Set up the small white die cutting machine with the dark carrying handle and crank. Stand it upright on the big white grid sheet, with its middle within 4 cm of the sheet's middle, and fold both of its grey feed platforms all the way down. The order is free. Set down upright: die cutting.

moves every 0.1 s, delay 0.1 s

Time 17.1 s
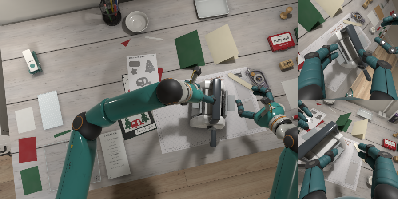C577 R582724302471568568582481554050t500466646i512533647m488533647e588715195 L544723306555580522573466440050t500534646i512468647m488468646e449713275

R489508503500499500500 L493508504526513508500
R491507503 L495509504525513508500
R493506503 L496510504523512507500
R493505502 L498509503518509506500
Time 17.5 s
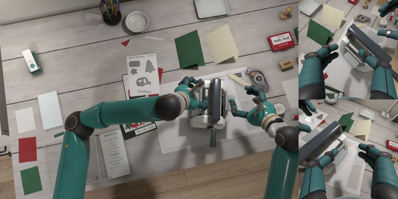C577 R577727303471568568582481555050t500466646i512533647m488533647e587718196 L541726308551575542561503421050t500534646i512468647m488468646e443712275

R494504501 L498506502512506504500
R497503501 L500503501506504502500
L500501500
hold
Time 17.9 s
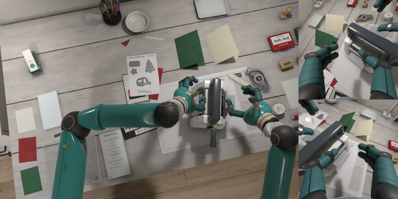C577 R575729304471568567582481555050t500466646i512533647m488533647e586719196 L541728309551570549553519418050t500534646i512468647m488468646e440713275

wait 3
L500501501
R501500501 L500501502
hold
hold
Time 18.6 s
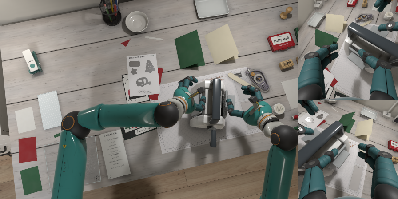C577 R576729304471568568582481555050t500466646i512533647m488533647e586719196 L540728309551570549554519418050t500534646i512468647m488468646e440713275

hold
R497507500 L503506500
R493513501 L507513499
R493516502 L508516499
R496514501 L506515500
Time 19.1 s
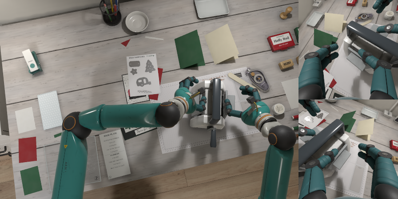C577 R574732304470568567582481555050t500466646i512533647m488533647e585721196 L542731309551570549554519418050t500534646i512468647m488468646e441715275

R500513500 L501513500
R505510500 L497511500
R511509499 L491509501
R516508498501501499500 L485508501
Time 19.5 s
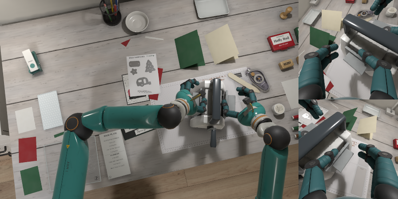C577 R574737304470567568581481555050t500466646i512533647m488533647e585724195 L543737309551570549554519418049t500534646i512468647m488468646e441718275

R520506498501502498500 L481506502502502501500
R523506498501502497500 L478506502503504502500
R525507498502503495500 L475507502503505503500
R526510497502503494500 L474510503504505504500
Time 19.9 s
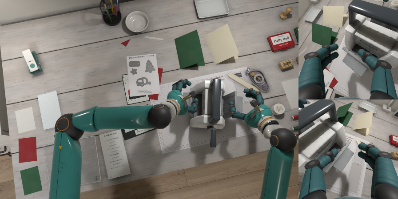C577 R583740304474567569582478553050t500466646i512533647m488533647e587725194 L535740310552570549551521417049t500534646i512468647m488468646e432718274

R524514497501503494500 L476514503504505504500
R522517497501504495500 L478517502504505504500
R518519498501503496500 L482520501503505503500
R514520498501502497500 L486521501502504502500
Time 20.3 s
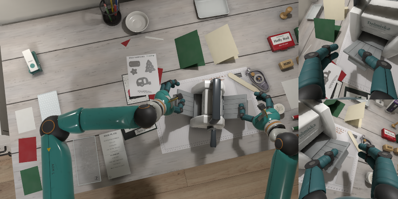C577 R593746302483568572583470548050t500466646i512533647m488533647e590728190 L524746311551570550543529415049t500534646i512468647m488468646e421718272

R510519499501501498500 L491519501501502502500
R506516499 L494516501
R503512500 L496512501
R502509500 L498508500
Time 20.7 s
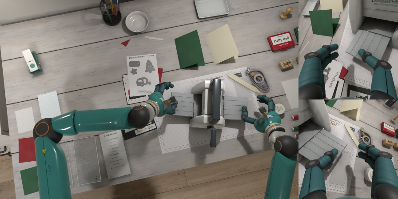C577 R598754302486567573582467546050t500466646i512533647m488533647e590732188 L520754311551570549539532414049t500534646i512468647m488468646e416720271

R501505500 L499505500
Lt500501500
hold
hold
R500491500t500491500i500508500m500508500 L498493501t500510500i500492500m500492500
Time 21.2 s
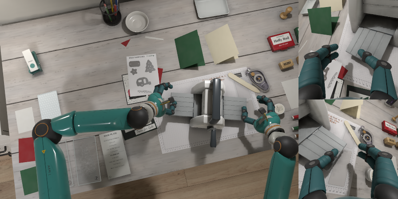C577 R599756302486567573582467546050t500466646i512533647m488533647e590732188 L519756311552570549539532414048t500533645i512468647m488468646e415721270

R501479499t500480499i500517500m500517500 L497480500t500521499i500483500m500483500
R504466496500500499500i500517500m500517500 L495466498t500520499i500483500m500483500
R508460491t500489500 L489459494t500511500
R511457487t500497500e514481493 L482456492
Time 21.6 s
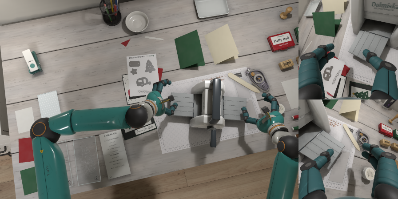C577 R600748301487567573582467546078t500451645i512545647m488545647e592729188 L518748311551570549539532414078t500549645i512455647m488455647e414717271

R514457483 L477458490t500499501
R514461483t500501500 L477462490t500499500
R512466485 L481466491
R509475489 L485474494
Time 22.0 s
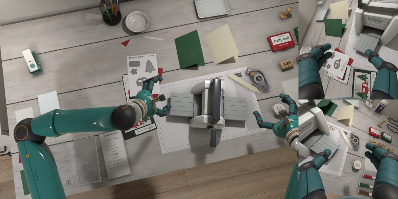C577 R605729294487567573582466546085t500448645i512550647m488550647e598721186 L509729307551570549539532414085t500552646i512450647m488450646e406706268

R507482493 L490482496
R504491496 L495491498
hold
hold
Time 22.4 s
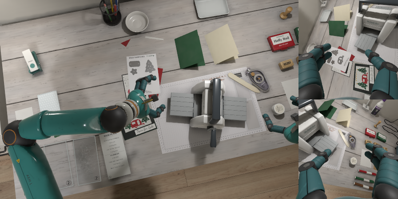C577 R608721291487568573582466546085t500448645i512550647m488550647e600717184 L504721304551570549539532414085t500552645i512450647m488450646e402701266

hold
hold
hold
R499501500
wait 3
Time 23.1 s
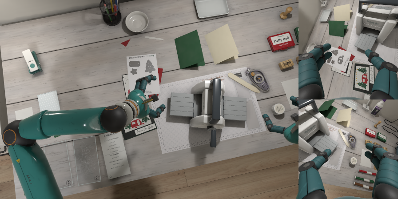C577 R608721291487568573582466546085t500448645i512550647m488550647e600717184 L504721305551570549539532414085t500552645i512450647m488450646e403701266

hold
hold
hold
hold
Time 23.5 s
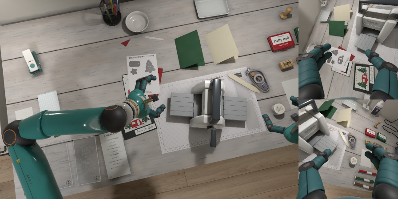C577 R608721291487568573582466546085t500448645i512550647m488550647e600717184 L504721305551570549539532414085t500552645i512450647m488450646e403701266

hold
hold
hold
hold
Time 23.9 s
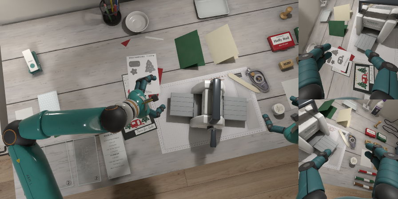C577 R608721291487568573582466546085t500448645i512550647m488550647e600717184 L504721305551570549539532414085t500552645i512450647m488450646e403701266

done
